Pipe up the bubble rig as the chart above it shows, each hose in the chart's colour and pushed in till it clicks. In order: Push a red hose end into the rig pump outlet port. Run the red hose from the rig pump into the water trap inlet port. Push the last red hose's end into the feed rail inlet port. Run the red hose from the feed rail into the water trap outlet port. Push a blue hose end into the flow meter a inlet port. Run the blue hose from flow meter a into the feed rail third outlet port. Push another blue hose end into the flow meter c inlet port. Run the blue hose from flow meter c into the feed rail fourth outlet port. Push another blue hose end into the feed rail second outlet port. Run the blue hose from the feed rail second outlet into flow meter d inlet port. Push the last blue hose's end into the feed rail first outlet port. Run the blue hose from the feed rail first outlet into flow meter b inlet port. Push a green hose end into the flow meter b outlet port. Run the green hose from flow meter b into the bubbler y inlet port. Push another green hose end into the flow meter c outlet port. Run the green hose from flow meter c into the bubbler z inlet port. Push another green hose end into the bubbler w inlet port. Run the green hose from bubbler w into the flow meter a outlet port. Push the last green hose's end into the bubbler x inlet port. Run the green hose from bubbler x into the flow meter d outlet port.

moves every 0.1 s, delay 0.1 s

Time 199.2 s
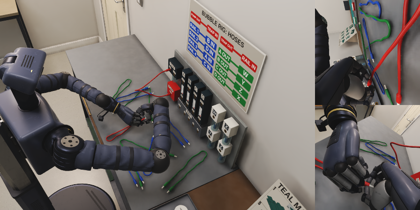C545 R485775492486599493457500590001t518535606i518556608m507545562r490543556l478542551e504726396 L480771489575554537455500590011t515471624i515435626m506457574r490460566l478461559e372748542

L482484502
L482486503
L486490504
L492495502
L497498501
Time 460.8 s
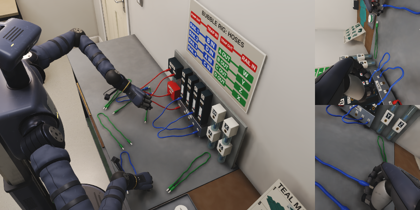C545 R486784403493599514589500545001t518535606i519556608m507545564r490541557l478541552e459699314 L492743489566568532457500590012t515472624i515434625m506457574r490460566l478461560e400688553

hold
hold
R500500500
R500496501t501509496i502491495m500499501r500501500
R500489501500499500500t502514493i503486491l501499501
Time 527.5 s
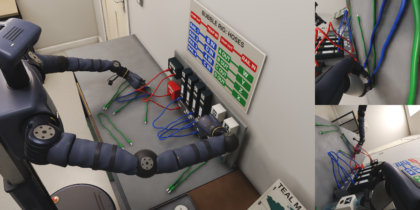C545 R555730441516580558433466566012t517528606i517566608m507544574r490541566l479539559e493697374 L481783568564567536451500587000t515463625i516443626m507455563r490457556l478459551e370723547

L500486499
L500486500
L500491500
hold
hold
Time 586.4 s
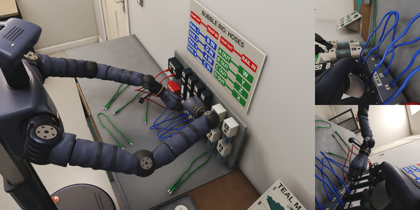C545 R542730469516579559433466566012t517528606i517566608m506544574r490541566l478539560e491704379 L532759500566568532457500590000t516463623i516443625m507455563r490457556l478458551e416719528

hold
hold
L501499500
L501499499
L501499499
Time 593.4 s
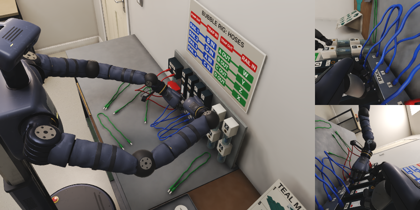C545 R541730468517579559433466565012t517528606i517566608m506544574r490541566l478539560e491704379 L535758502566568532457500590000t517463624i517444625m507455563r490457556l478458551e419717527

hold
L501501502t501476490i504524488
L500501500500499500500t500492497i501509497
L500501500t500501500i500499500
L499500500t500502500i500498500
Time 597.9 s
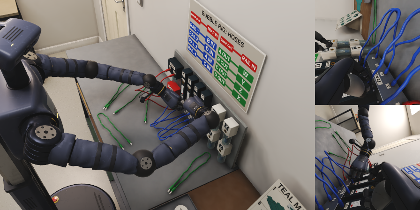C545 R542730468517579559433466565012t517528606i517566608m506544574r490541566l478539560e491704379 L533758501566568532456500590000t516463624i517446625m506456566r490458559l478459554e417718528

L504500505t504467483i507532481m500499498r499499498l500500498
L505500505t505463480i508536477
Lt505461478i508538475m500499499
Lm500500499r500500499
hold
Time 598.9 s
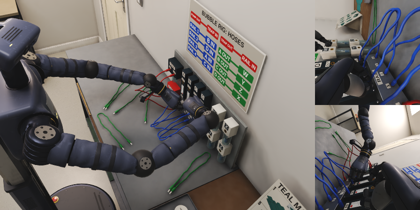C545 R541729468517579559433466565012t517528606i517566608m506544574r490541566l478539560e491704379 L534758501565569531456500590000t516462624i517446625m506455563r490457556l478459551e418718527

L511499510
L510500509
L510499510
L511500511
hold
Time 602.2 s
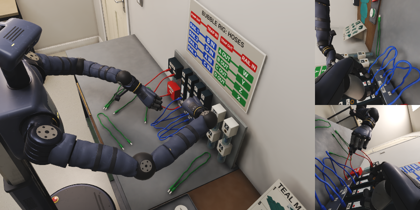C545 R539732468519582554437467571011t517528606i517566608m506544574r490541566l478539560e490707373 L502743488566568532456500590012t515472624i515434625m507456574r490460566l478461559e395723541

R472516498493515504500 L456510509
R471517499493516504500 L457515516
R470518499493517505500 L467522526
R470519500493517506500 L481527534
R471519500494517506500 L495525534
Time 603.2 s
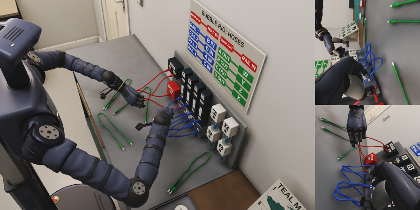C545 R511751466523595521492480598011t517528606i517566608m506544574r490541566l478539560e485711355 L482760508566568532456500590012t515472624i515434625m507456574r490460566l478461559e371718551

R474517499497517508500
R474517499498517508500 L500499500
R474518498498517508500
R475518497498517508500
R475518498499517509500
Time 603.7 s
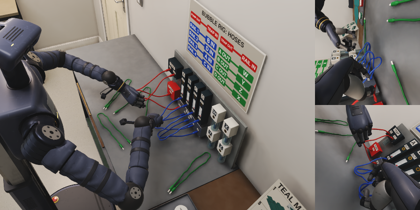C545 R496761464513599510525487596011t517528606i517566608m506544574r490541566l478539560e480720356 L482760509566568532456500590012t515472624i515434625m507456574r490460566l478461559e371718551

R474518498499517509500
R474518497500517508500
R475518497500517508500
R475518497501517508500
R476517497502517508500
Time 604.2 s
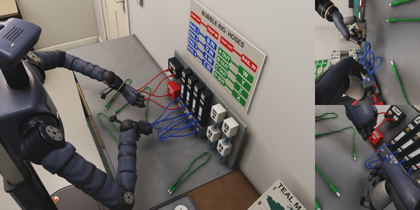C545 R482770462500600507555494583011t517528606i517566608m506544574r490541566l478539560e471732358 L482760509566568532456500590012t515472624i515434625m507456574r490460566l478461559e371718551

R479515497502514507500
R483512497501511505500
R488509498501508504500e490507501
R492506499501506502500e494504500
R496503499500503501500
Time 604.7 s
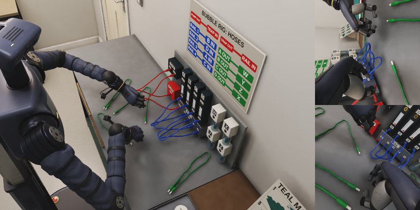C545 R471778461490599511574500568011t517528606i517566608m506544574r490541566l478539560e462740358 L482760509566568532456500590012t515472624i515434625m507456574r490460566l478461559e371718551

hold
hold
R498505503
R496510505t501503499i501497499m500500499r500500499l501500499
R493516507t500501500i500499500m499500500
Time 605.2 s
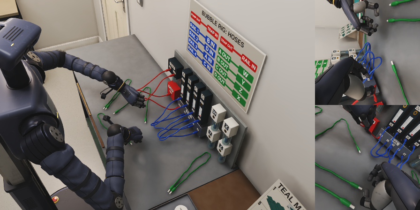C545 R470779461490599511575500566011t517528606i517566608m506544574r490541566l478539560e461741359 L482760509566568532456500590012t515472624i515434625m507456574r490460566l478461559e371718551

R492519507t500504499i500496499m500500499
R495520505t500500501i500500501m500500501
R498517502l500500501
R499511500m500500501
R500506500
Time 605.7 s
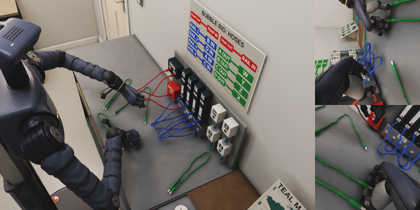C545 R467788464490599511575500566008t517531606i518564608m506543574r490541566l479539559e457744361 L482760509566568532456500590012t515472624i515434625m507456574r490460566l478461559e371718551

R500502500
hold
Ri499501500
hold
Rt500504500i500496500
Rt500505500i501495500
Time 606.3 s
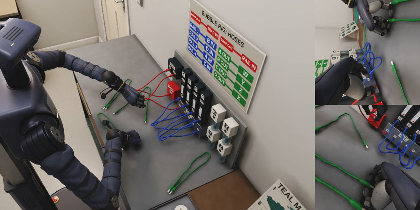C545 R467790464490599511575500566009t517530607i518564608m506543574r490541566l479539560e456745361 L482760509566568532456500590012t515472624i515434625m507456574r490460566l478461559e371718551

Ri501495500
Ri501495500
Ri500497500
Rt500498499i500499499l500500499
R500501500t500501498i500497498m500500497r500500498l500501498
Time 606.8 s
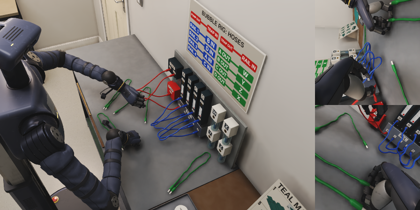C545 R467790464490599511575500566002t517534607i518558608m506543574r490541566l479539560e456744361 L482760509566568532456500590012t515472624i515434625m507456574r490460566l478461559e371718551

Rt501504497i501496497r500500497l501500497
Rm500500497r500500497l501500497
Rt501505498i501495498m500500497r500500497
Rm500500497r500500497l500500498
R500499500m500500497r500500497l500500498
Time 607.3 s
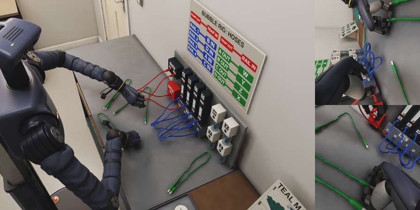C545 R467790464490599511575500566000t518535605i519557607m506544569r490540561l479539556e456745361 L482760509566568532456500590012t515472624i515434625m507456574r490460566l478461559e371718551

Rm500500497r500500497l500501498
R500499500t500505498i501495498m500500497r500501497l500501498
R500498500
R500493500m500500497r500501498l500501498
R500488500
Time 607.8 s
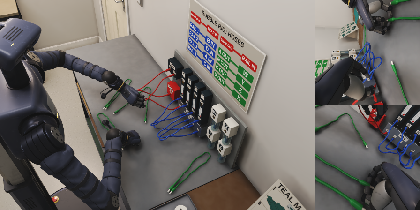C545 R467789464490599511575500566000t518535605i519557608m506544565r490541557l479540552e457744361 L482760509566568532456500590012t515472624i515434625m507456574r490460566l478461559e371718551

R500484500
R500483500i501494497m500501499r499501499l500501499
R500489500
R500496500
hold
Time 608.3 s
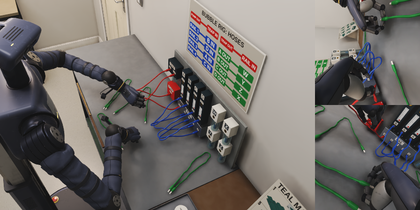C545 R467783464490599511575500566001t518535606i520556607m506545563r490542556l478542551e458744361 L482760509566568532456500590012t515472624i515434625m507456574r490460566l478461559e371718551

hold
R501493500500499500500t501507498i500493497
R501485499500498500500t502512495i502489494m500500501r500500501l501500501e509494499
R502476498500498500500t502515492i502486491e512491499
R503469497500497500500i500486491r500501500e514490500
R507459496500495500500t504515491m500500499l500500499e518486500
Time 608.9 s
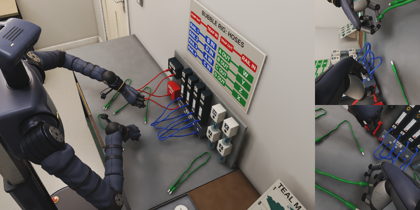C545 R468777464490599511574500567000t517536606i525555607m506545564r490542557l478542552e461741361 L482760509566568532456500590012t515472624i515434625m507456574r490460566l478461559e371718551

R509455494500492500500e522481498 L500500499
R513458491500488500500 L501500494500501500500
R517465489500484501500 L501501486
R519477487500483501500 L502501477500502500500
R519487487500483501500 L503501469500502500500
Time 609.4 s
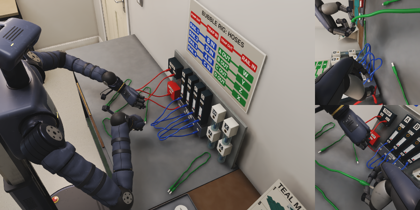C545 R473755460488599509561500580000t518536606i519556608m506545563r490543556l478542551e472731358 L483760506566568531457500590012t515472624i515434625m507456574r490460566l478461559e372719550

R519495487500483500500 L503502462500503500500
R519498487500482500500 L503502456500503500500
R519500486500482501500 L503502453500503500500
R519500486500483501500 L504501453500503500500
R519500487500483500500 L504501454500504500500
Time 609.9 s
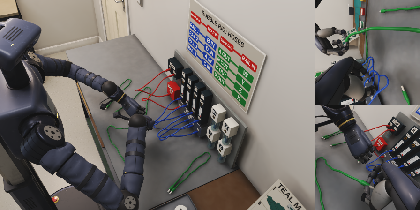C545 R484752453485599504532501595000t519536606i519556608m506545563r490543556l478542551e477720349 L484761485568568528462500592012t515472624i515434625m507456574r490460566l478461559e380729541

R519500487501482500500 L504502454500504500500
R519501487501482500500 L504503454500503500500
R519502487500483500500 L504502453500503500500
R519507487500483500500 L503502453500504500500
R518515487500482500500t501515492i503486491 L504501455500504500500
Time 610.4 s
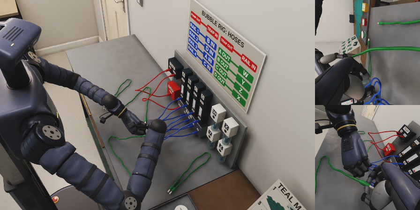C545 R494753445485599500501500600000t519536606i519556608m506545563r490543556l478542551e479715347 L487762460569568524467500595012t515472624i515434625m507456574r490460566l478461559e391739527

R516528489500484500500 L503501461500503500500
R514538491500487500500 L502501468499502500500
R508540494500492500500 L501500477499502499500m499500501
R504534497500496499500 L500500485
R501525499499498499500 L500499493500501500500
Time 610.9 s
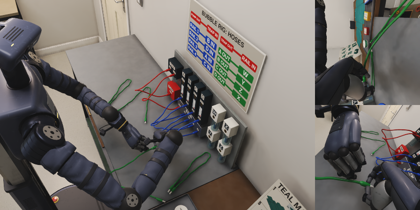C545 R502767440484599497475499597000t516536606i519556608m506545563r490543556l478542551e479719351 L489763441570568520472500596012t515472624i515435625m506457574r490460566l478461559e399743514

R501515499
R500507500500499500500 L500500501
hold
R500500500
hold
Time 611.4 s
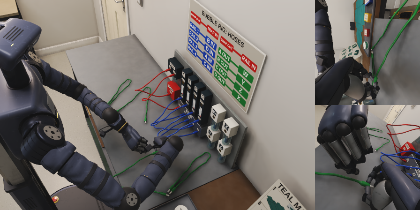C545 R503775440485599496473500596000t516536606i519556608m506545563r490543556l478542551e478722353 L489763439570568520473500596012t515472624i515435625m506457574r490460566l478461559e400743513

L500500500
L503502498500499499500
L508505496500498499500
L513510493500497499500
L516513491501497498500
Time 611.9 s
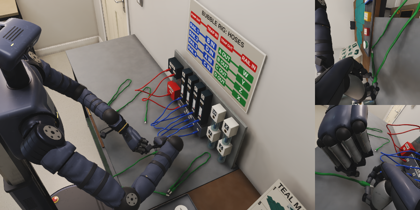C545 R503775440485599496473500596000t516536606i519556608m506545563r490543556l478542551e478722353 L491764439571568521471500596012t515472624i515435625m506457574r490460566l478461559e400744511

L515514493501498498500
L512514498
Rt505515492 L507510501
L503506502
hold
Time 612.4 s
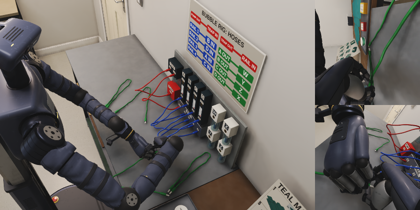C545 R503775439485599496473500596000t517536606i519556608m506545563r490543556l478542551e478722353 L498771436571566524468500595012t515472624i515435625m506457574r490460566l478461559e402745505

L500501500
hold
hold
Lt500496500i500503500
Lt500495500i500504500
L500500501t500495500i500504500
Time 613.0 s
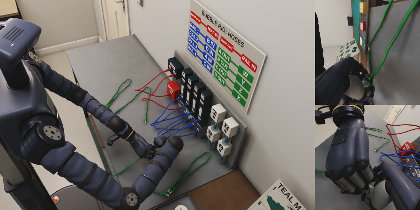C545 R503775439485599496473500596000t519536606i519556608m506545563r490543556l478542551e478722353 L498772437571566524468500595011t515472624i515435625m506457574r490460566l478461559e402745505

L500500501500499500500t500495500i500504500
Lt500495500i500504500
Lt500501500i501504500
Li501505500
hold
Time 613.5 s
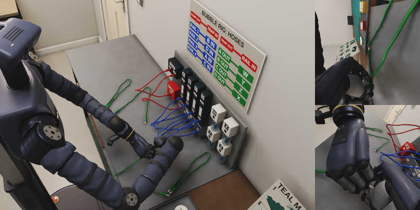C545 R503775439485599496473500596000t519536606i519556608m506545563r490543556l478542551e478722353 L498772437571566524468500595003t515467625i516441625m506457574r490460566l478461559e402745505

Lt500497499i500501499
Lt500492498i500504498m500500499r500500499l501500499
Lt501488497i501508497m501500497r500500497l501500497
Lt501488497i502510497
Lm500500497r500500497l501500497
Lm500500497r500500497
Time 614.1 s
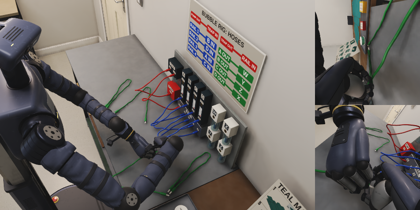C545 R503775439485599496473500596000t519536606i519556608m506545563r490543556l478542551e478722353 L498772437571566524468500595001t515466624i516444625m507457572r490460564l479461557e402745505

Lt500493498i500507498m500500497l500500498
Rt501515492i503485490 Lt500496499i500504499m500500497r500500497l500500498
Lm500500497r500499498l500499499
Lm500499498
hold
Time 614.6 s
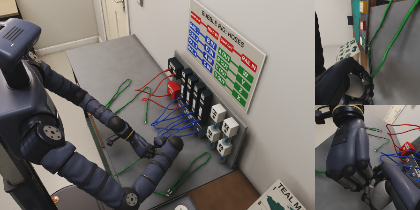C545 R503775439485599496473500596000t518536606i519556608m506545563r490543556l478542551e478722353 L498772437571566524468500595001t515466625i516443626m506456567r490460560l479460554e402745505

hold
Lt500491498i501508497m500500501r500499500
Lt501487496i502512495m500500499r500499499l500499499
Li502512495m500500498r500499498l500499498
Lt501486495i502513495m500500497r500499497
Lt501486496l500499498
hold
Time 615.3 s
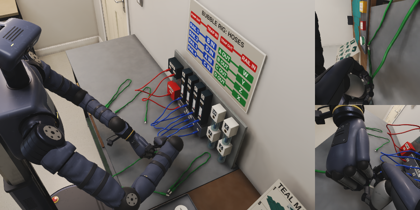C545 R503775439485599496473500596000t518536606i519556608m506545563r490543556l478542551e478722353 L498772437571566524468500595001t516465624i516444625m507455564r490458557l478459552e402745505

Lt500490497i501510497
Lt500497499i501503499l500501501
Lt500501500i500499500r500500501
Lt500502500i500498500
Lt500503500i499497500
Lt500504500i499496500
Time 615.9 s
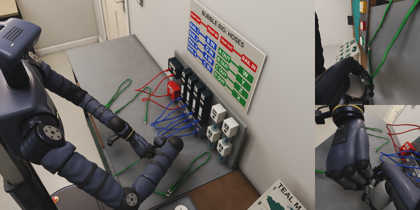C545 R503775439485599496473500596000t518536606i519556608m506545563r490543556l478542551e478722353 L498772437571566524468500595004t515468625i516442625m507456564r490458557l478459552e402745505

Lt500505500i499494500m500499503r500502503l501501503
Lt500503500m500501504r500501505
Li500497500m500503506r500501503
Li500498500m500501506r500500502l500500502
Lm500500505r500500502
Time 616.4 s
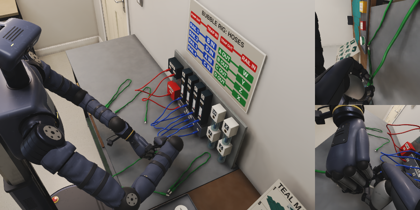C545 R503775439485599496473500596000t518536606i519556608m506545563r490543556l478542551e478722353 L498772437571566524468500595011t515472625i515435625m507458569r490459561l479460555e402745505

Lm499499504l500500502
Lr500500502
Lr500500502l500500502
L499499499
L496493499r500500502
L491487498r500501501
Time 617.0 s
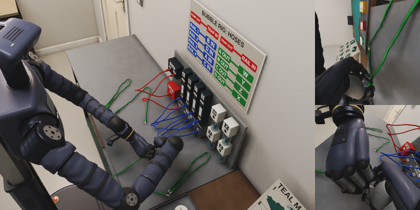C545 R503775439485599496473500596000t518536606i519556608m506545563r490543556l478542551e478722353 L498771437571566524468500595012t515472625i515434625m506457574r490459565l478460558e402745505

L486484502l501501501
L482484505
L484488506
L488492504
hold
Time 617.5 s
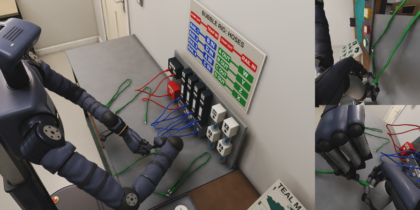C545 R503775439485599496473500596000t518536606i519556608m506545563r490543556l478542551e478722353 L490764438571566524468500595012t515472625i515434625m506457574r491460566l479461559e399746508

L499499501
hold
L500500500
hold
L503503499500501499500
L507507498500502498500
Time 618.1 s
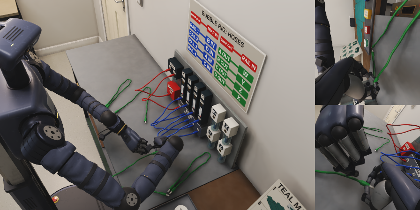C545 R503775439485599496473500596000t518536606i519556608m506545563r490543556l478542551e478722353 L489763438571566524468500595012t515472625i515434625m506457574r491460566l479461559e398746509

L512511496501503497500
L515514495501503496500
L514515497501502497500
L510515499
L506510500500501499500
